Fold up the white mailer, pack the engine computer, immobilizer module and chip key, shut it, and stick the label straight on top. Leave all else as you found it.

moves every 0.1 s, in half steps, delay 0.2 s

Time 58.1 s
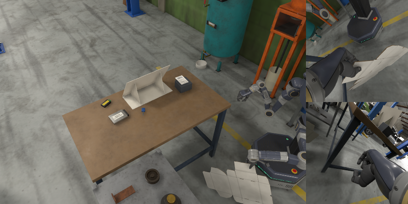C544 R693878633475597495405474482011t518529606i518565607m506544574r490540566l478539560e762897618 L671893472485598484435479427000t515461624i521449626m505450624r487452621l473452609e730826443

R502454502e496458502 L502452500e496458502
R502448502e490454503 L502446500e496456502
R502450502e494456503 L502448502e496456502
R502456500e498458502 L502454502e496458502
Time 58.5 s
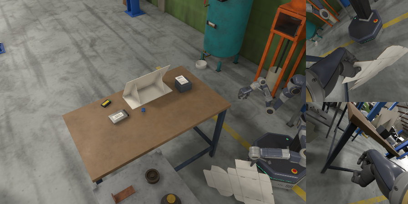C544 R693868633475597495405474482011t518529606i518565607m506544574r490540566l478539560e761888619 L671883472485598484435479427000t515461624i521449626m505450624r487452621l473452609e730817443

R502460500e500460500 L502458500e496460502
R502460500e500460498 L502458500e496460502
R502458502e500460500 L502458500e496460502
R502458502e500458500 L502456500m500508495e496460502
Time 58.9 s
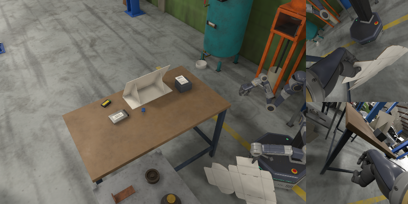C544 R693859633475597495405475482011t518529606i518565607m506544574r490540566l478539560e761879619 L671874472485598485435479427000t515461624i521449626m505450624r487452621l473452609e730808443

R502456500e500458500 L502454502e496458502
R502456500e500458500 L502454502500500500500e496458502
R502458502e502458500 L502456502i498524487m501507496e496458502
R502458502e500458498 L502456500e496458502
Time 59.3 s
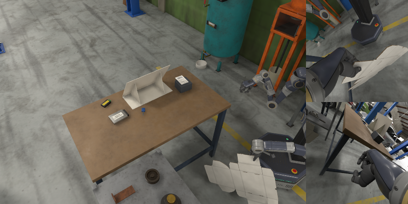C544 R693849633475597495405474482011t518529606i518565607m506544574r490540566l478539560e761870619 L671864472485598485435479427000t515461624i521449626m504450623r487452621l473452609e730798443

R502458500e502458498 L502458500e498458502
R502456500e500458500 L502456500e498458502
R502458502e500458500 L502456502e498458502
R502456502e498458500 L502452502e498458502
